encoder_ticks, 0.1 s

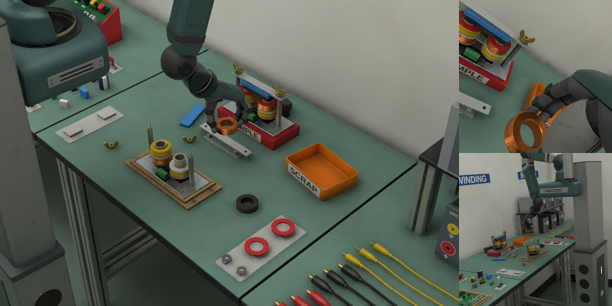R joints 15 66 131 -54 0, 424 -78 166, 0 0 -100, 97 -25 0, 44, tips 14 17 124, 24 76 126, 6 76 125. Torso joints 935. Base. Camera -419 -1095 1136, 50 60 -62, 76 -65 -1
2213,2794,3541,1433,2049,44,14,17,124,24,76,126,6,76,125,935,0,0,2048

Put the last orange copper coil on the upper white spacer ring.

2179,2839,3603,1326,2049,30,15,37,120,23,66,124,6,66,123,935,0,0,2048
